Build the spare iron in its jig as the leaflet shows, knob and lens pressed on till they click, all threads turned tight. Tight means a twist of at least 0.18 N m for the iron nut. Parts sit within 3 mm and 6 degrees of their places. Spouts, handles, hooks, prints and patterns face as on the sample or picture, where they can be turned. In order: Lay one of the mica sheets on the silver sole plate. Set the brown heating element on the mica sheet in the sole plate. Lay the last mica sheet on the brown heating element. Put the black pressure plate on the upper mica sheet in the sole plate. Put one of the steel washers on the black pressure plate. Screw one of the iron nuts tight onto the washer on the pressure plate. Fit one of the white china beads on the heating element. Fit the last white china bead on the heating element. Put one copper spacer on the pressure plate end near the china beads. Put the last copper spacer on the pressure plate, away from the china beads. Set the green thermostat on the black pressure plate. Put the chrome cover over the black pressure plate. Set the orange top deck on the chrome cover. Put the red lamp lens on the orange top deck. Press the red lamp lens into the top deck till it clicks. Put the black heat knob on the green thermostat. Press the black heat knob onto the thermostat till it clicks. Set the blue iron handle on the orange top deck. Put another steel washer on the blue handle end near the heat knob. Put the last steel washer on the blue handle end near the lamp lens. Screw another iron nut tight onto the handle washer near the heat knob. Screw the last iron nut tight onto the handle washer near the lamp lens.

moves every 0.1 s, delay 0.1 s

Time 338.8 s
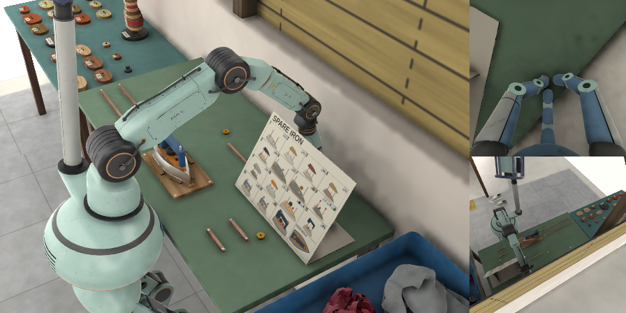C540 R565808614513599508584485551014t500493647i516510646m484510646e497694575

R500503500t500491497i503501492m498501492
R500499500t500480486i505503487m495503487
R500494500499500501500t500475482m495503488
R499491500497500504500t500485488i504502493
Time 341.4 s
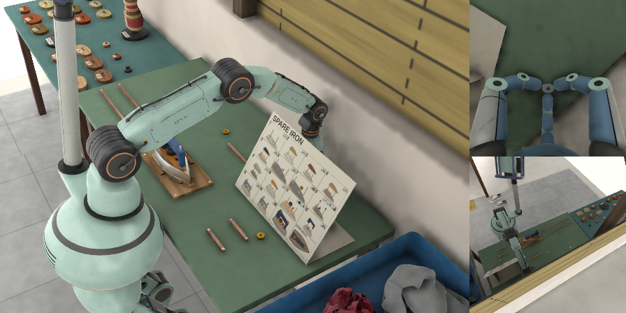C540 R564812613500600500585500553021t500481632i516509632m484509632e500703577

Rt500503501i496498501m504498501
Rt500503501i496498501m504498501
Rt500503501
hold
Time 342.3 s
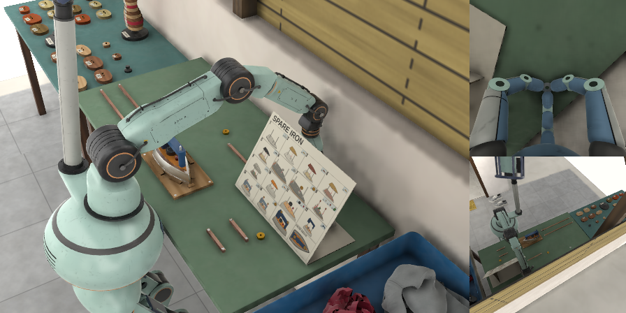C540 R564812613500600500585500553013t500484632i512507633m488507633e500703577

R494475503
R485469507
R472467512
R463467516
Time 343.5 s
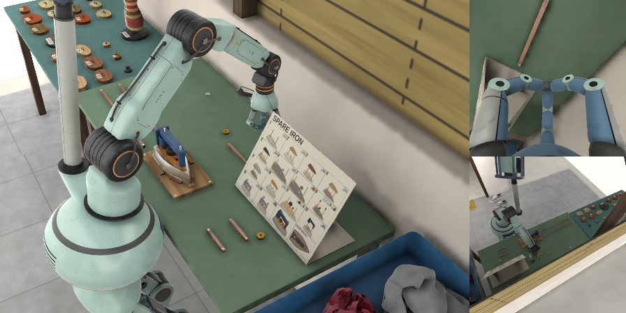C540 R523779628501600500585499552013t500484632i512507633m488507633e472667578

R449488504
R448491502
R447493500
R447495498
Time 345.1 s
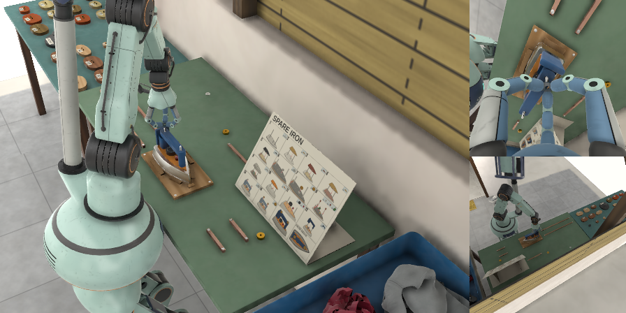C540 R442776624501600500586499551013t500484632i512507633m488507633e438647569

R500500500
hold
R500501500
R501503500
R502504500
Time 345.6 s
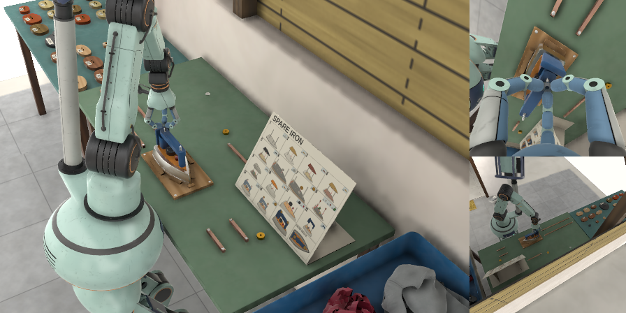C540 R442776624500600500586500551013t500484632i512507633m488507633e438647569

R501504500
R500504500
R500504500
R500503500
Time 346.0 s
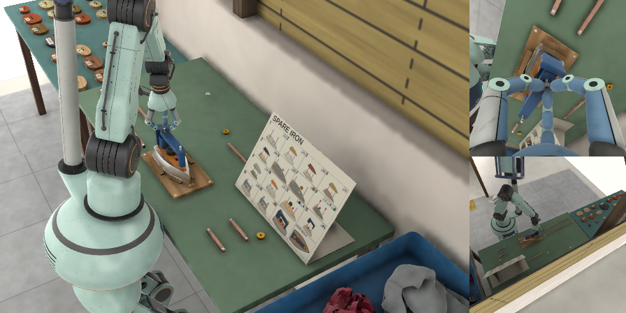C540 R443778624500600500586500551013t500484632i512507633m488507633e438647570

hold
hold
hold
R500502500
R500505500
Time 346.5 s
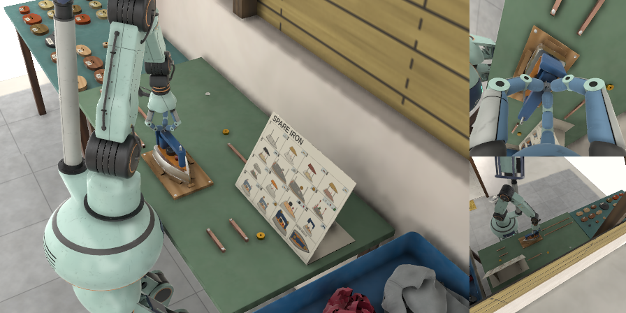C540 R443778624500600500586500551013t500484632i512507633m488507633e438648571

R500506500
R500505500
R500503500
hold
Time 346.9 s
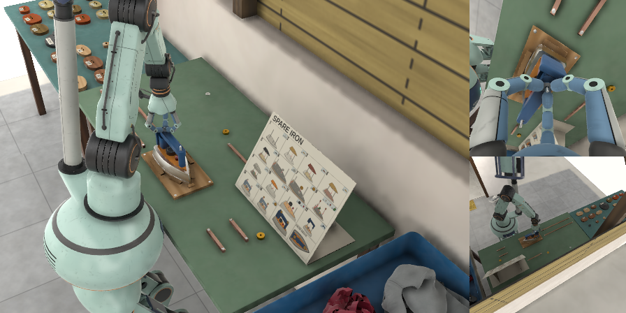C540 R443781624500600500586500551013t500484632i512507633m488507633e439649572

hold
Rt500502499i496498498m504498498
Rt500501499i499499499m501499499
Rt500499500i501501500m499501500
Rt500496500i503502500m497502500
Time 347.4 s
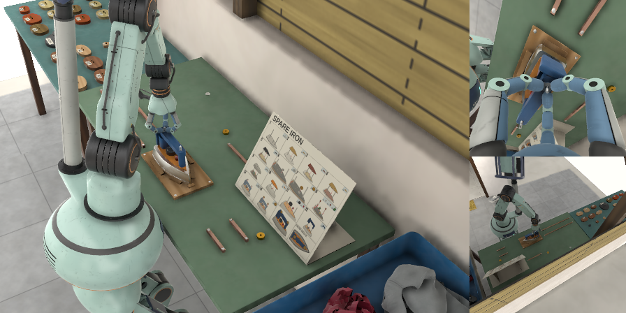C540 R443781624500600500586500551014t500484632i512507633m488507633e439649573

Rt500494500i505503500m495503500
Ri506503500m494503500
hold
Ri503502500
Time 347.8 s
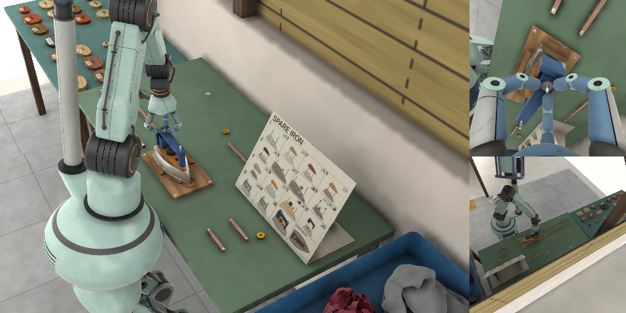C540 R443781624500600500586500551025t500478632i517510633m483510633e439649572

Rm499501500
hold
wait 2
R500495500t500498500i502501500m498501500
R500489500
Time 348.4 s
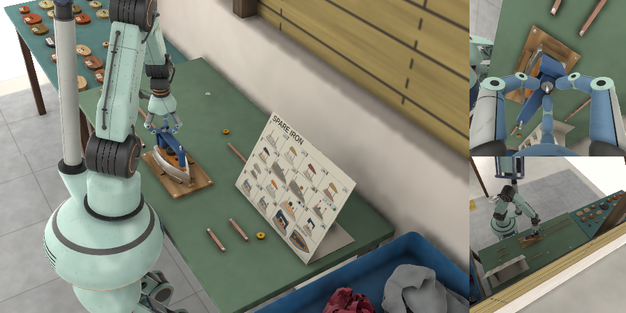C540 R443781624500600500586500551028t500478632i519511633m481511633e439649573

R500481500
R500476500
R500478500
R500484500
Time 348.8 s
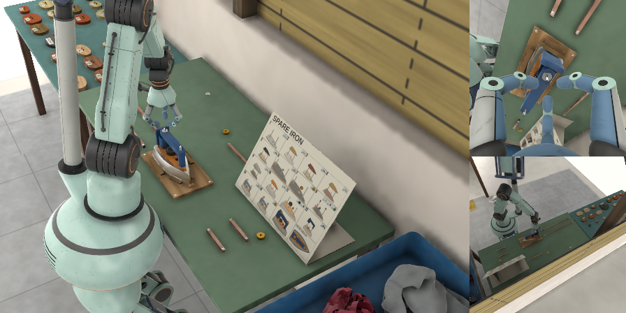C540 R443772624500600500586500551032t500476632i521512633m479512633e437646567

R500492500
R500498500
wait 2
B500501500
B499504500
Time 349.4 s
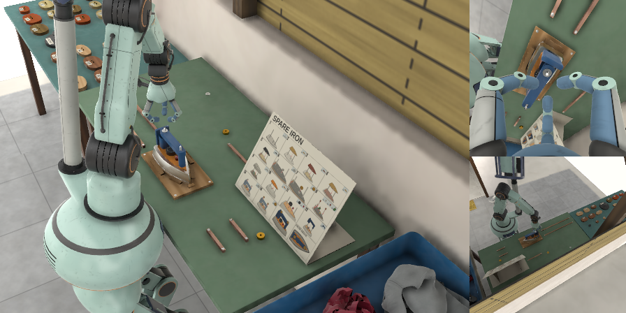C540 R443769624500600500586500551032t500476632i521512633m479512633e437645563

B499507500
B498511500
B498515500
B498518500
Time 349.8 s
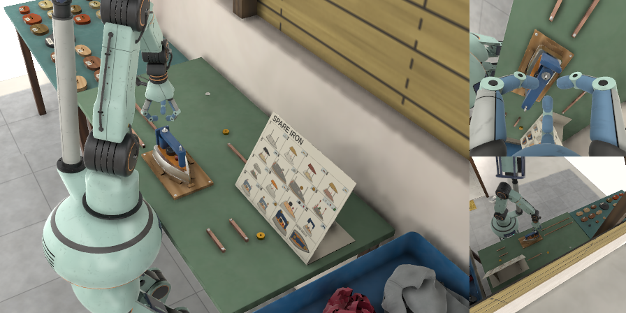C540 R441769626500600500586500551032t500476632i521512633m479512633e435645566

B497521500
B496524500
B496527500
B496530500
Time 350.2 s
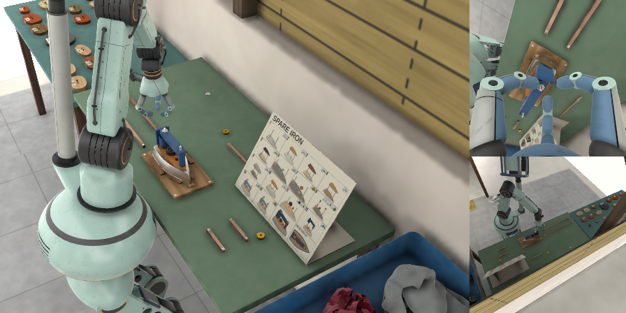C540 R434769634500600500586500551032t500476632i521512633m479512633e427645575

B496532500
B496534501
B495536501
B495537500
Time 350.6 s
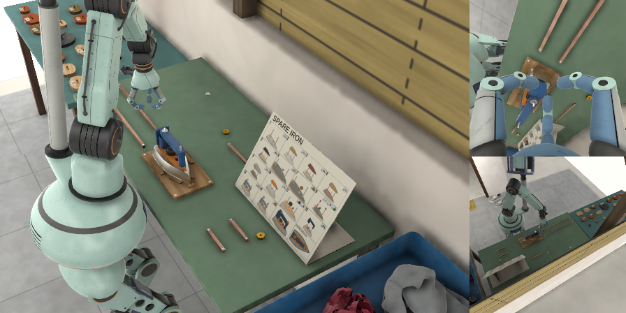C540 R426769645500600500586500551032t500476632i521512633m479512633e421645584

B495538500
B495538500
B494538500
B494538500
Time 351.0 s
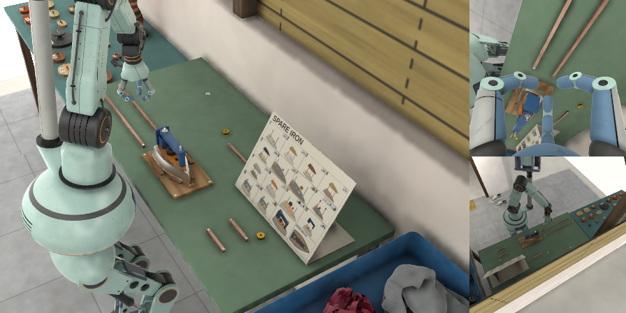C540 R416769658500600500586500551032t500476632i521512633m479512633e410645597

B495538500
B495537500
B495536500
B496533501
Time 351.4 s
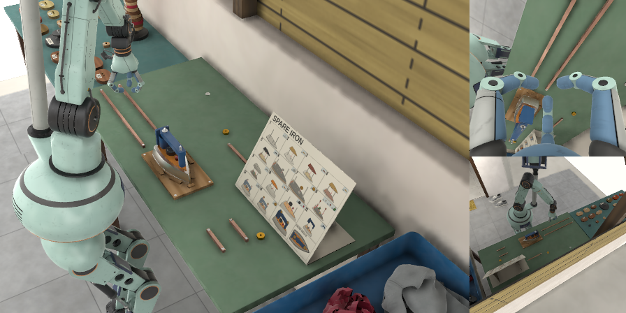C540 R405769671500600500586500551032t500476632i521512633m479512633e400645610

B496531501
B496529500
B496527500
B497524500
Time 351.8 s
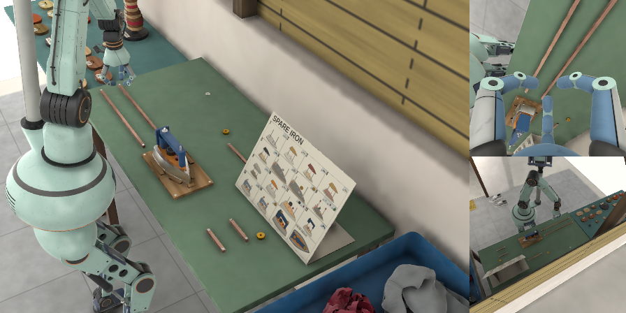C540 R397769682500600500586500551032t500476632i521512633m479512633e391645621

B497521500
B497518500
B498514500
B499510500
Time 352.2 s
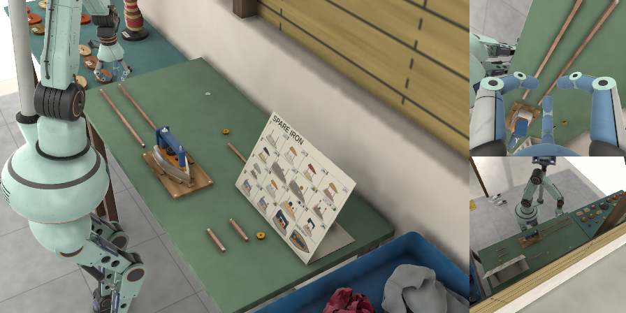C540 R391769689500600500586500552032t500476632i521512633m479512633e385645629

B499506500
B500503500
hold
hold
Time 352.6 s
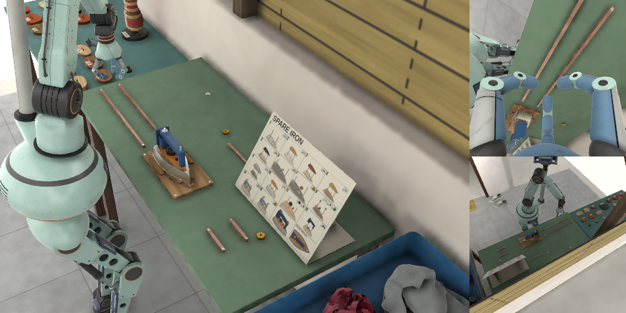C540 R389769692500600500586500552032t500476632i521512633m479512633e383645631

R507498503
R515498506
R528504512
R538511517
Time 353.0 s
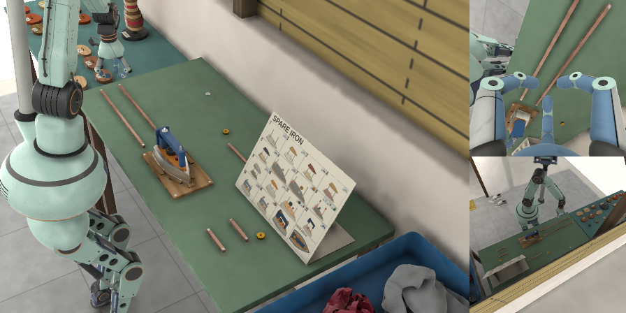C540 R392768693500600500586500552032t500476632i521512633m479512633e384645632

R544515519
R545517520
R546519520
R545520519
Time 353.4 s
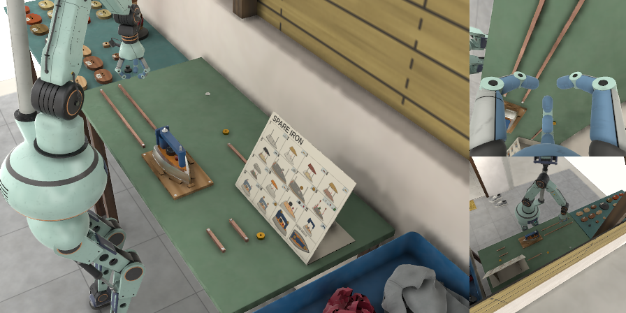C540 R412775702499600500586501551032t500476632i521512633m479512633e395654645

R545519519
R545519520500499499500
R544519520
R544519519
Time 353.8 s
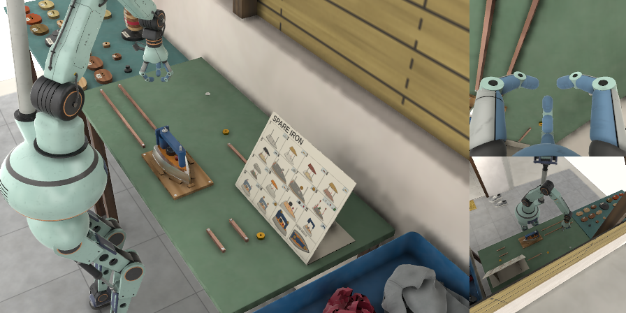C540 R430783710499600499585501552032t500476632i521512633m479512633e403662652

R545520519
R545520520
R545519520
R544519520
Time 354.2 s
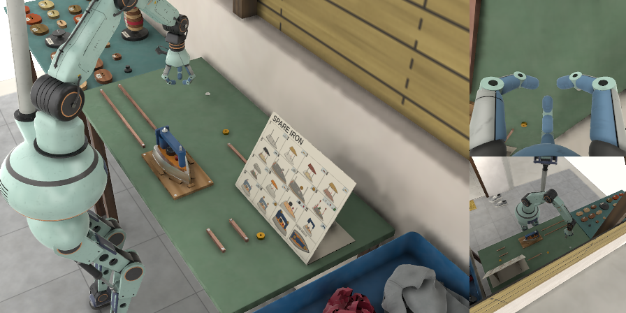C540 R450791718499600499585501552032t500476632i521512633m479512633e414676661

R543519519
R540518518
R531513514
R520508509
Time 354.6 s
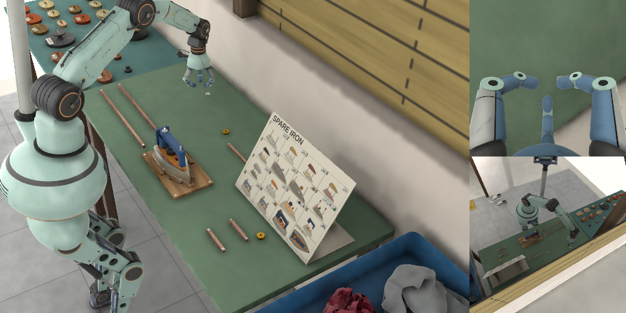C540 R468799726499600499585501552032t500476632i521512633m479512633e423694667

R510504504
hold
hold
R499500501500499500500
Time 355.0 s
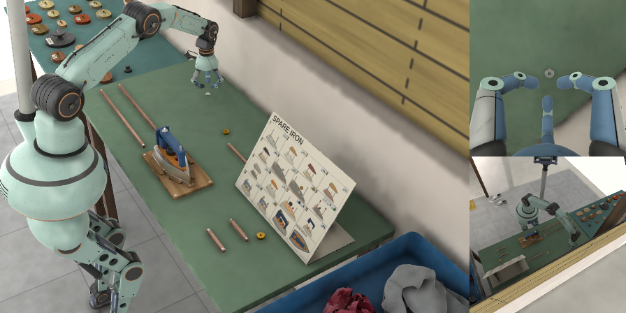C540 R474802729500600500585500552032t500476632i521512633m479512633e426701668

hold
R500500500
R500500500
R500504500
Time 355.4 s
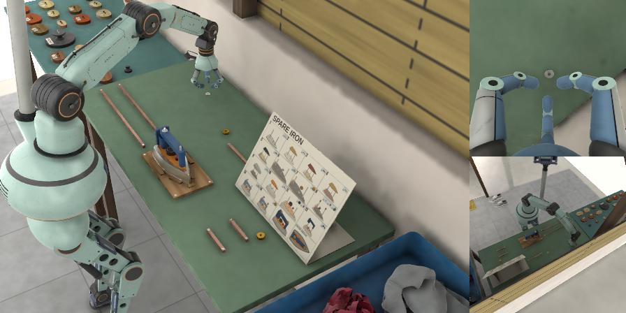C540 R474802729500600500585500553032t500476632i521512633m479512633e426701668

R499508501
R499513503
R499517503
R499518502
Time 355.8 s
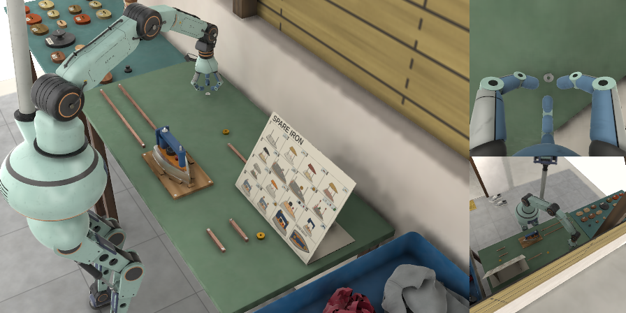C540 R473806730500600499585501553032t500476632i521512633m479512633e426703669

R500515501
R500512500
R500508500
R500504500
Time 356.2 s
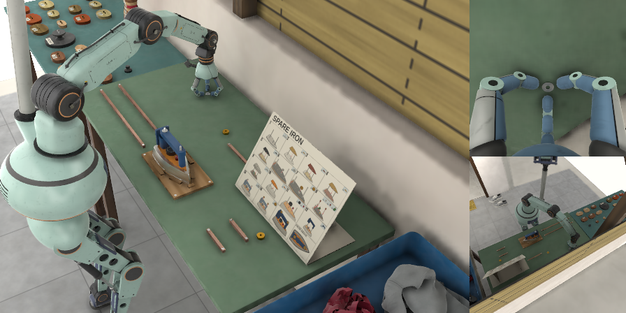C540 R473812730500600499585501553032t500476632i521512633m479512633e427708670

R500502500
Rm500501500
hold
Rt500505500i496498500m504498500
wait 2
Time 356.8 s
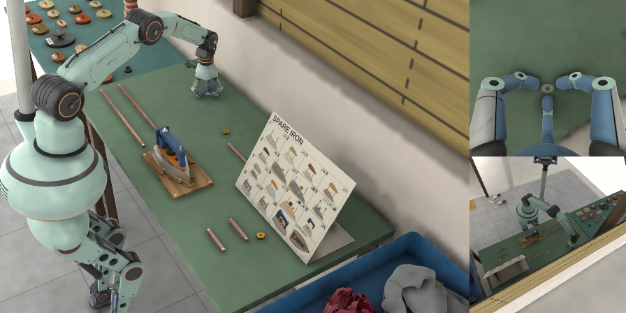C540 R473812730500600500585500553028t500478632i520511632m481511632e427708670

Rt500503501i496498501m504498501
Rt500503501i496498501m504498501
hold
Rt500504500i496498500m504498500
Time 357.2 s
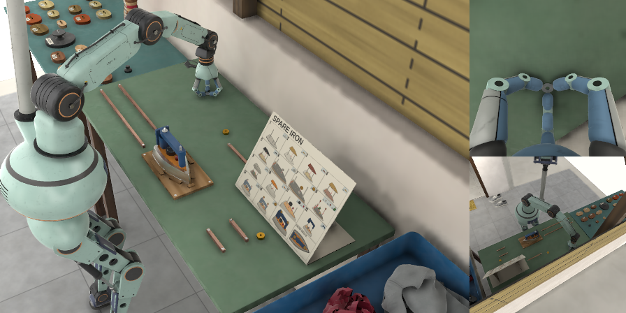C540 R474812730500600500585500553019t500483633i515509633m485509633e427708670

Rt500504500i496497500m504497500
Rt500504500i496497500m504497500
Rt500500499i499500500m501499500
Rt500502498i496498497m504498497
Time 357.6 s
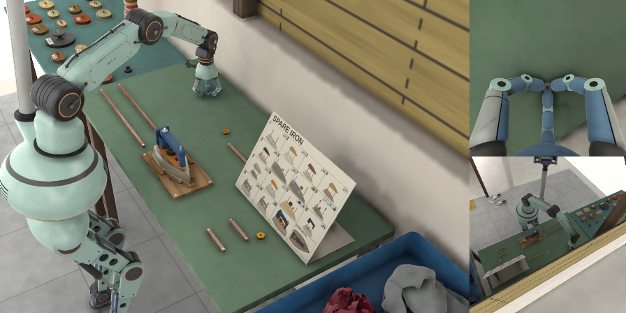C540 R474812730500600500585500553013t500485633i513507633m488507633e427708670

Rt500503497i495497496m505497496
hold
R499498500i495498497
R499492499
R499481494
